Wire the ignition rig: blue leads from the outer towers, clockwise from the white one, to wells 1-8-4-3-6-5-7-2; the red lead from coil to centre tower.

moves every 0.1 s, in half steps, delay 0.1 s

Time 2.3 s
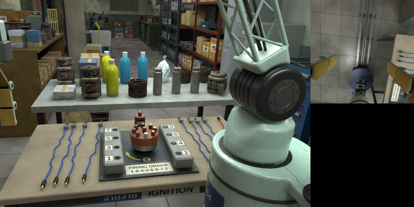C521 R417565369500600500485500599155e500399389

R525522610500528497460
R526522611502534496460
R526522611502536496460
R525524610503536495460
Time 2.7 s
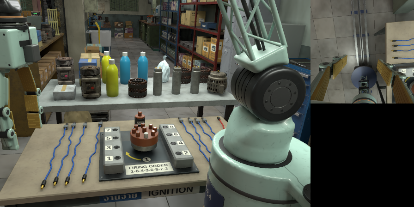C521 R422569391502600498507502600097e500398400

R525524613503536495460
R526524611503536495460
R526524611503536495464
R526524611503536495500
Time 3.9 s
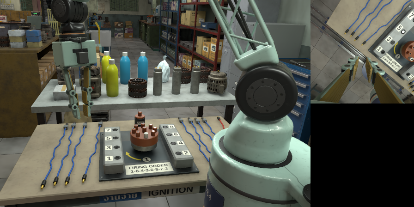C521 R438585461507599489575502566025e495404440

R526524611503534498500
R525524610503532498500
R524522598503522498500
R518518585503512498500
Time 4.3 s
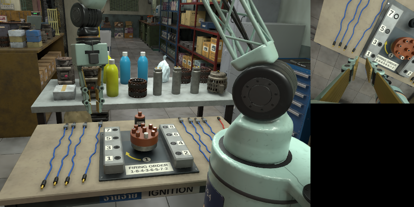C521 R443589484506599486589501546025e495409456

R512512554
R506506523504502499500
hold
hold
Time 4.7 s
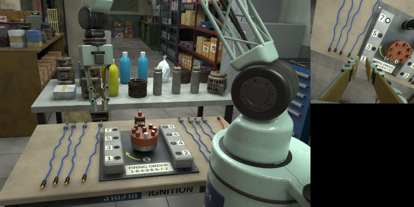C521 R445592493506599486590501543025e496412465

hold
hold
B499500500
B493500500
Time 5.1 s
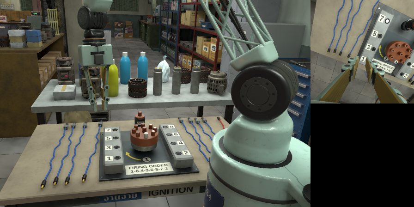C521 R445592493506599487590500543025e496412464

B482500500
B469499500
R503498500 B458499500
B449499500
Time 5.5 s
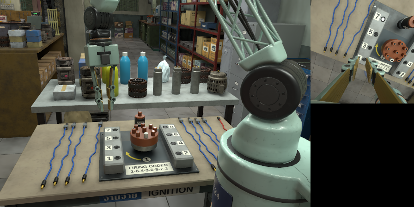C521 R453592495507599488590499543025e502412465

B442499500
B438499501
B437499501
B439499500
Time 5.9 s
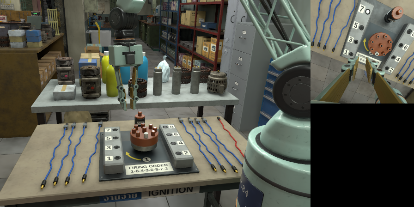C521 R478591499506599487590500543025e525412469

B443499500
B450499500
B459499500
B470499500
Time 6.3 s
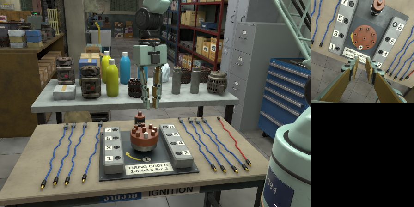C521 R500591503506599487590500543025e549411474

B482500500
hold
hold
hold
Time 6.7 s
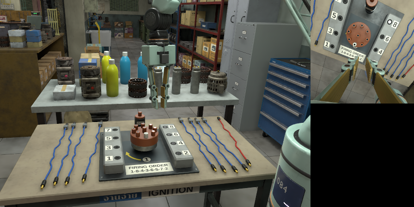C521 R507591504505599487590501543025e558411475

hold
hold
hold
R521512494497500500500
R544524488493502498500
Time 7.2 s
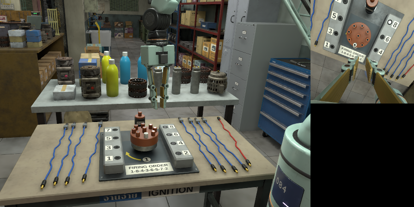C521 R506592504506599487590500543025e557412475

R572538484485506494500
R585546482477510490500
R592552481472512487500
R594552480469512486500
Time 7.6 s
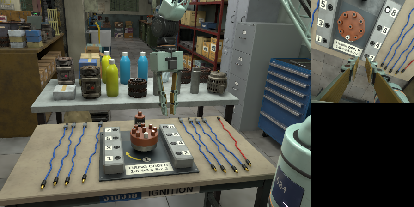C521 R519599501509597478592501540025e558414482

R594552480467512487500
R594552480467512487500
R592552481467512487500
R594552480467512487500
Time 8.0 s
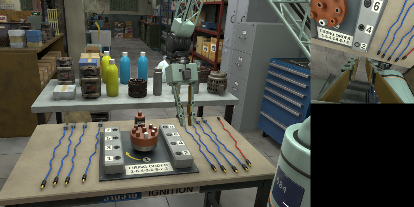C521 R539610497513589456595501531025e558425501

R592552481469512489500
R592554481468510492500
R591554480468510492500
R589558481470510491500
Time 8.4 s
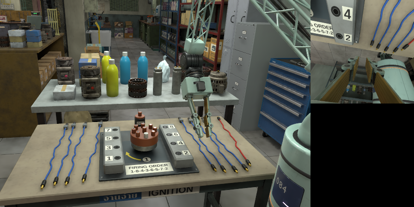C521 R558621493514575435598501522025e562442525

R582564481473510491500
R572570484478508494500
R545570490485504497500
R521560494
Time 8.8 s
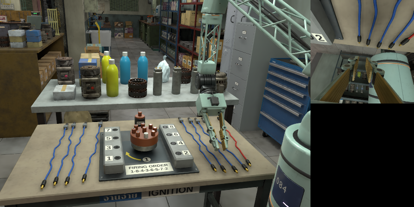C521 R575634490510559420599501514025e571466548

R504536499
hold
R500500500
hold
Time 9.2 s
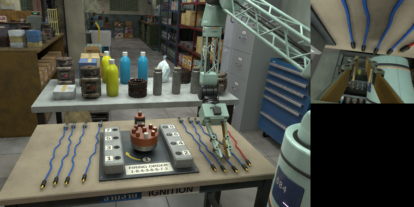C521 R578642489511556418599500513025e571477554

hold
hold
hold
R498500501
